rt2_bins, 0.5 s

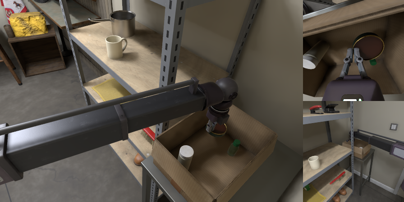R 855 452 116, -1 -1 -100, 82 57 -1, 2. Camera 658 -51 711, -5 72 -69, 99 10 4

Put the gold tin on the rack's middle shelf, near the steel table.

0 128 128 168 128 128 128 255
